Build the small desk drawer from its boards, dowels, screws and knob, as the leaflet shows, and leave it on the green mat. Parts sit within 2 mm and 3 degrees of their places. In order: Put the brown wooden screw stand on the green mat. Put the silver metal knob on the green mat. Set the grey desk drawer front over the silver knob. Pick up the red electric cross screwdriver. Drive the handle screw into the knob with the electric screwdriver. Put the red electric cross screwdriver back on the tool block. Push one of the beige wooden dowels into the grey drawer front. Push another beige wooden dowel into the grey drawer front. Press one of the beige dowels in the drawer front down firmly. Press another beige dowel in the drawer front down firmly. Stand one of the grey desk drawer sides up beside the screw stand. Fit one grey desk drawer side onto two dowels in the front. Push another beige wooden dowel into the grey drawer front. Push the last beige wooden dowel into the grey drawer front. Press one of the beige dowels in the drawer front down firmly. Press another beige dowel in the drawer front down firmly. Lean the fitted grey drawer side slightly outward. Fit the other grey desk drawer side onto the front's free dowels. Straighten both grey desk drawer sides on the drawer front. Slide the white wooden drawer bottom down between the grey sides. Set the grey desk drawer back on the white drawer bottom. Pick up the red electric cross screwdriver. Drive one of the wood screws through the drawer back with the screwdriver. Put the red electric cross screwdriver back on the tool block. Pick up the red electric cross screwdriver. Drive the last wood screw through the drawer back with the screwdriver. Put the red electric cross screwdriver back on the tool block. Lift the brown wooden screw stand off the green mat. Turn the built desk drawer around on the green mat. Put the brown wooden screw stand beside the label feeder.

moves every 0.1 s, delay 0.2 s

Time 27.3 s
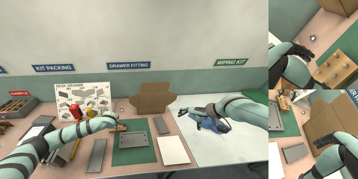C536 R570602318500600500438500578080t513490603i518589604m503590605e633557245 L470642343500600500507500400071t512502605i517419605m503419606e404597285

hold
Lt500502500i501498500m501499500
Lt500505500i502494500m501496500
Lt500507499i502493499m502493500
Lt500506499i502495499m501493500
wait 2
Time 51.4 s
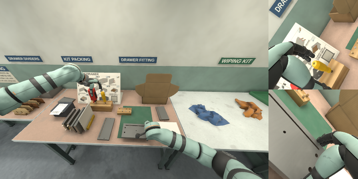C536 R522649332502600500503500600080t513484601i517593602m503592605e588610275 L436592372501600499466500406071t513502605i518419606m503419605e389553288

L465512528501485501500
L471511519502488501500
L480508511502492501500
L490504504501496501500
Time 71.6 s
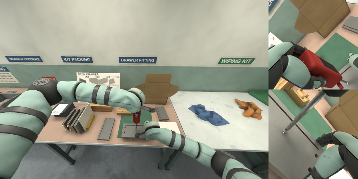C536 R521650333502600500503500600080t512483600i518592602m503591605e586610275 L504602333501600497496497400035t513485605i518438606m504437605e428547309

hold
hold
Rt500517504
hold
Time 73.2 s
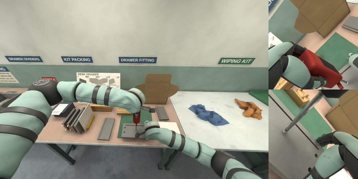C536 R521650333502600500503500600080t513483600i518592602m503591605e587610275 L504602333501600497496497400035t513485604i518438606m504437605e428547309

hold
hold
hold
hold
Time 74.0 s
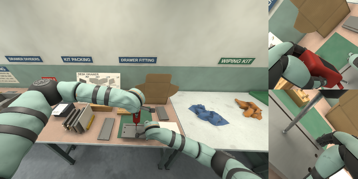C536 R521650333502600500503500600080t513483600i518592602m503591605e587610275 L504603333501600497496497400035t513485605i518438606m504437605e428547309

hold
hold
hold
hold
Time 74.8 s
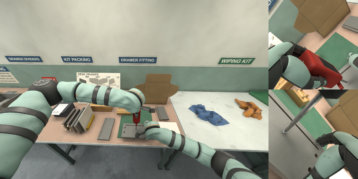C536 R521650333502600500503500600080t513483600i518592602m503591605e587610275 L504603333501600497496497400035t513485605i518438606m504437605e428547309

hold
hold
hold
hold
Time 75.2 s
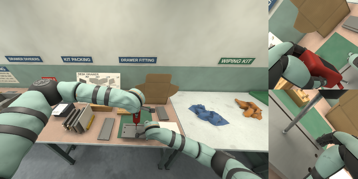C536 R521650333502600500503500600080t513483600i518592602m503591605e587610275 L504603333501600497496497400035t513485605i518438606m504437605e428547309

hold
hold
hold
hold
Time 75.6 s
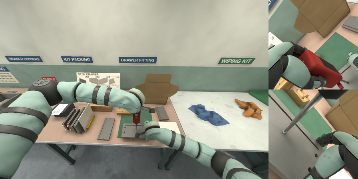C536 R521650333502600500503500600080t513483600i518592602m503591605e587610275 L504603333501600497496497400035t513485605i518438606m504437605e428547309

hold
hold
hold
hold
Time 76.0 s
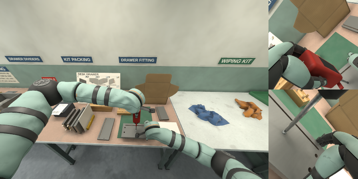C536 R521650333502600500503500600080t513483600i518592602m503591605e587610275 L504603333501600497496497400035t513485605i518438606m504437605e428547309

hold
hold
hold
hold
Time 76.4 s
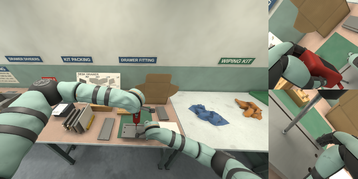C536 R521650333502600500503500600080t513483600i518592602m503591605e587610275 L504603333501600497496497400035t513485605i518438606m504437605e428547309

hold
hold
hold
hold
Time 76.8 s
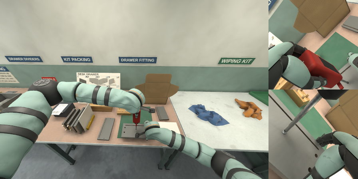C536 R521650333502600500503500600080t513483600i518592602m503591605e587610275 L504603333501600497496497400035t513485605i518438606m504437605e428547309

hold
hold
hold
hold
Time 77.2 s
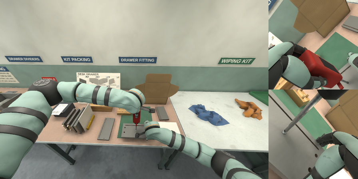C536 R521650333502600500503500600080t513483600i518592602m503591605e587610275 L504603333501600497496497400035t513485605i518438606m504437605e428547309

hold
hold
L500501499
L500502498
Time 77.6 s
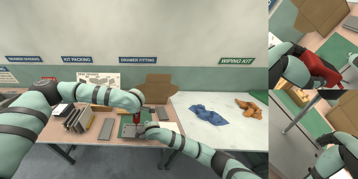C536 R521650333502600500503500600080t513483600i518592602m503591605e587610275 L504603333501600497496497400035t513485605i518438606m504437605e428547309

L500503498
hold
L499504499
hold
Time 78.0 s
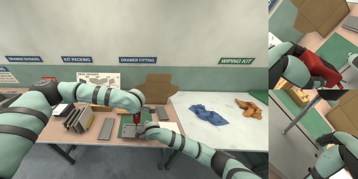C536 R521650333502600500503500600080t513483600i518592602m503591605e587610275 L504603333501600497496497400035t513485605i518438606m504437605e428547309

hold
hold
hold
hold
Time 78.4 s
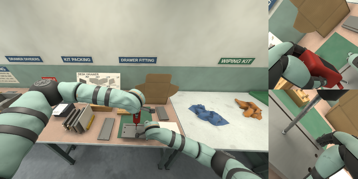C536 R521650333502600500503500600080t513483600i518592602m503591605e587610275 L504603333501600497496497400035t513485604i518438606m504437605e428547309

hold
hold
R500499500
hold
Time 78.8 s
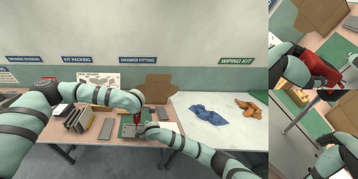C536 R521650333502600500503500600080t513483600i517592602m503591605e587610276 L504603333501600497497497400035t516485605i517437605m503438605e428547309

hold
Rt496518504i500483504 L499504499t498455478
hold
hold
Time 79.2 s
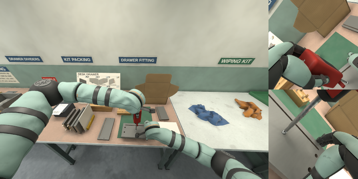C536 R521650333502600500503500600080t514483600i517592602m503591605e587610276 L504603334501600497497497400035t519485605i517437605m503439604e428547309

hold
Lt496455478
L500503499
hold
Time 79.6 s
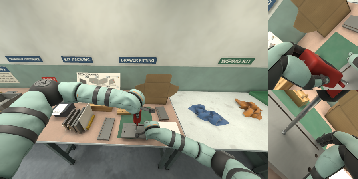C536 R521650333502600500503500600080t514483600i517592602m503591605e587610276 L504603334501600497497497400035t519485604i517437605m503439604e428548309

hold
hold
L499504498
Lt499455479
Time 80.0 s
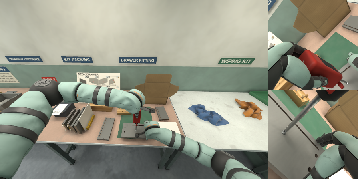C536 R521649333502600500503500600080t514483600i517592602m503591605e586610276 L504603334501600497497497400035t515485604i517438605m503438604e428547309

hold
Rt495518504i501483504
hold
Rt497511503i500490503m501492501 L499499499
Rt500502500i500498500m500499500 L498488500
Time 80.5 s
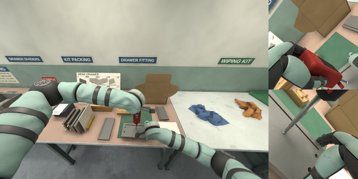C536 R521650333502600500504500600080t514483600i517592602m503591605e586610276 L504603334501600497497497400035t514485604i517437605m503438604e428547309

Rt500499500i500501500m500501500 L495474502
Rt501498499i500501499m500501499 L489460506500501500500
Rt501498499i500501499m500501499 L484452509t510457480i498531487m500519493
Rt500498498i499502498m500502498 L481451511501501500500
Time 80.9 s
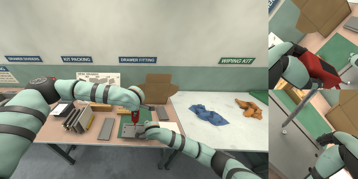C536 R521650332502600500503500600080t513482600i518593601m503592605e586610275 L503598334501600496497497400035t504484603i518439606m504436605e427544307

R499495498t500495496i499508495m500510494 L480452512t515457481i497529488
R499486495t499492494i500512492m500513491 L480452513500501500500t517456481i496528488m499520493
R496481487t497495496i500508495m500510493 L479453514
R492485471t499498498 L476457516500501500500t517455480
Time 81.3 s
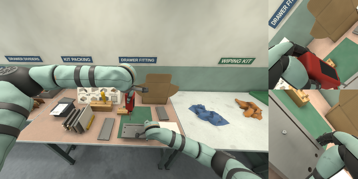C536 R521649332502600500503500600080t513478598i517597599m503596602e587610275 L495578339501600497496497400034t501484603i521441605m505435605e419533304

R488492457i500501500e494515485 L471464518
R486496452500501500500e491518481 L465477522501501500500t515454478m499518493
R483498455e484520480 L460489526501501500500
R475499461e474521482 L457496528
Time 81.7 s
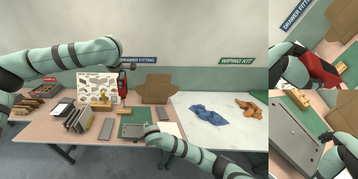C536 R518643321502600500503500600080t512473594i517605594m503606595e585613271 L484561347502600497494497400035t508486604i520440606m504437605e412527299

R466499472499501500500e463518488 L457498528501501500500i497531487m500515495
R458499487e456510498 L458499528
R456499502500501500500e457500509 L458499527500501500500
R462499519500501501500e465490520 L458498527
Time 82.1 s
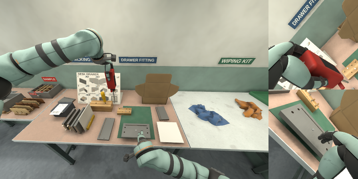C536 R507643305501600500504500600080t513474594i517605594m503606595e574622264 L466558359502600497492497400035t515487605i519439606m504439605e404532296

R472499532e476482528 L459498527501501501500
R483498541e486477532 L460499527t503453478
R491497544e492476531 L462505526501501500500
R494498541501501501500e493477527 L466516523501501500500
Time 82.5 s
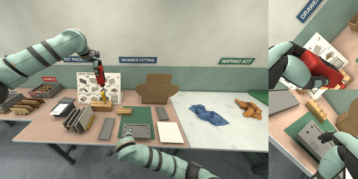C536 R491643312501600499506501600080t513474594i517605594m503606595e559619271 L447558372502600497491497400035t517486605i517439606m503439605e400536295

R495498535 L470527520501501500500t502453478
R497497526 L475536516
R499497516 L479540513501501501500
R501497507 L481541512
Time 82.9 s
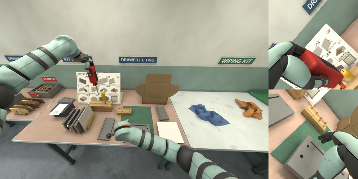C536 R486643329501600499507501600080t513474594i517605594m503606595e554610281 L431566383502600497489498401035t517486605i517439606m503439605e400542295

L482540512501501500500t502454478
L485537510
L489531507
L495522503
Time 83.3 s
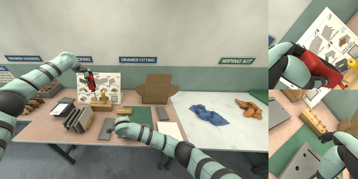C536 R486643334501600499507501600080t513474594i517605594m503606595e554607283 L421585390502600498488498401035t515486604i517439606m503439605e400552297

L500514500
L501504499
L502499498
hold
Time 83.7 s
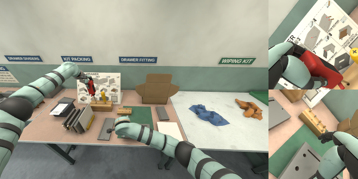C536 R486643334501600499507501600080t513474594i517605594m503606595e554607283 L417597393502600498487498401035t514486604i517439606m503439605e402558297

hold
hold
hold
L503496498t503454479
R502498498 L503495497
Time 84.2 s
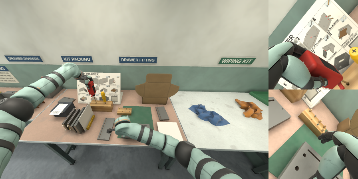C536 R486643334501600499507501600080t513474594i517605594m503606595e554607283 L417597393502600498487499401035t514486604i517439606m503439605e402558298

hold
hold
hold
L501496499
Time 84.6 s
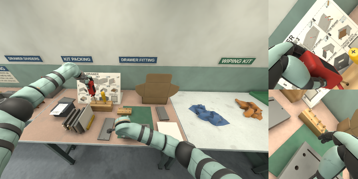C536 R486643334501600499507501600080t513474594i517605594m503606595e554608283 L417597393502600498487499401035t511486604i517439606m503438605e402558298

L501495499
L501498498
L501503498
L501509498
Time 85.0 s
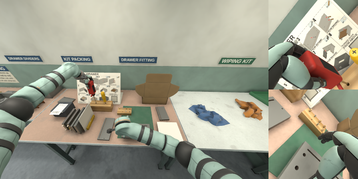C536 R486643334501600499507501600080t513474594i517605594m503606595e554608283 L417597393502600498487499401035t511486604i517439606m503438605e402558298

L501515497
L501519497
L502521498
L502517498
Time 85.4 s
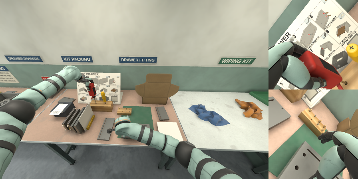C536 R486643334501600499507501600080t513474594i517605594m503606595e554608283 L417603393502600498487499401035t511486604i517439606m503438605e402560297

L501512498
L501506498
L501503497t507454479m500516494
hold
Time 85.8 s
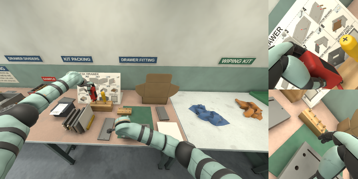C536 R486643334501600499507501600080t513474594i517605594m503606595e554608283 L417611393502600498487499401035t511486604i517439606m503438605e402565297

hold
hold
L501497499t503474494i500517496m501508498
Lt499500500i500501500m501500500
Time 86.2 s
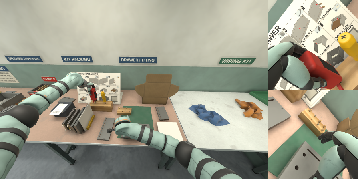C536 R486643334501600499507501600080t513474594i517605594m503606595e554608283 L417612392502600498487499401035t511486604i517439606m502438605e402566297

Lt500501500i500499500m500499500
Lt500501500i500498500m499498500
Li500498500m499498500
Lt500501500i500498500m500497500
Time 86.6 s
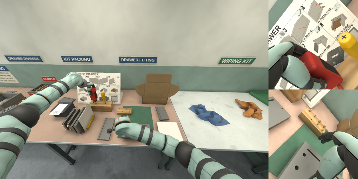C536 R486643334501600499507501600080t513474594i517605594m503606595e554608283 L417612393502600498487499401040t511489605i517437606m503436605e403566297

Lt501507499i500493500m500492500
Lt501509499i500488499m501488500
Lt501511500i500486500m501485500
Lt501506501i500492500m501491500
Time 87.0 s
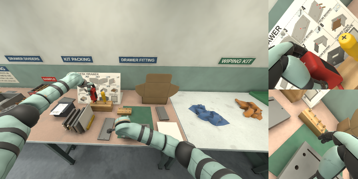C536 R486643334501600499507501600080t513474594i517605594m503606595e554608284 L417612393502600498487499401049t512493604i517432606m502430605e403566298

Lm500497500
Lm500502500
Lt500499500m500502500
hold
hold
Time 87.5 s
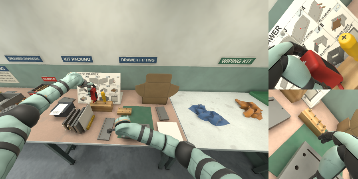C536 R486643334501600499507501600080t513474594i517605594m503606595e554608284 L417612393502600498487499401067t513501605i517422606m503421606e403566298

hold
L501493498
L501483498
L502473498
L502463498
L501462498
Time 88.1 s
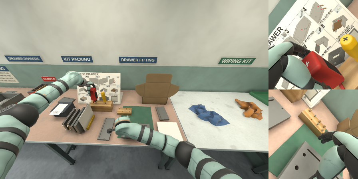C536 R486643334501600499507501600080t513474594i517605594m503606595e554608283 L417609393502600498487499401066t513500605i517422606m503421605e402564297

L501469498
L502481499
L501491499
hold
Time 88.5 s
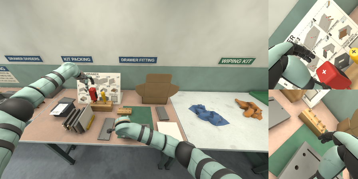C536 R486643334501600499507501600080t513474594i517605594m503606595e554608284 L417595393502600499487499401066t513500605i517422606m503421605e402558298

hold
hold
R501508498500499499500
R501516498
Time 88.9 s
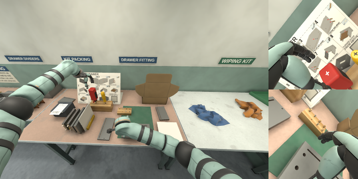C536 R486643334501600499507501600080t513474594i517605594m503606595e554608283 L417593393502600498487499401066t513500605i517422606m503421605e402557298

R501516498
R501513499
R501507499
hold
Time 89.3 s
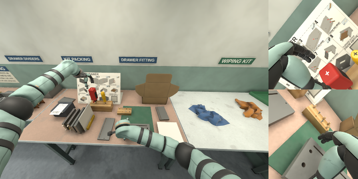C536 R486649334502600499506501600080t513474594i517605594m503606595e554608283 L417593393502600498487499401066t513500605i517422606m503421605e402557298

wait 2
Rt500505504i500493505m500494504
R502498498
Rt500504503i500493505m500494504
Ri500492504m500494503
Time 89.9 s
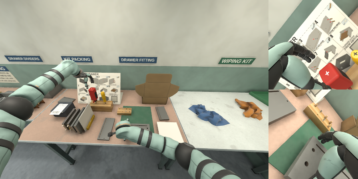C536 R486651334502600499506501600080t512474595i517604595m503605596e554609282 L417593393502600498487499401066t513500605i517422606m503421605e402557298

Rt500501500i501492504m500495503
Rt500502501i500495503m500495503
Rt500504502i500501500m500496503
Rt500502501i500501499m500495503
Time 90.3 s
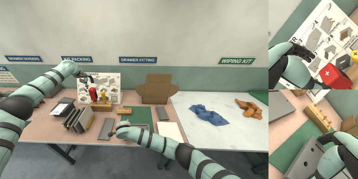C536 R486651334502600499506501600080t512479598i518594601m503597601e555609282 L417593393502600498487499401066t513500605i517422606m503421605e402557298

Rt501499499m500495502
Rt501500500i500496502m500499500
Rt500510504i500491504m500497500
Rt500520506i499485505m500494501
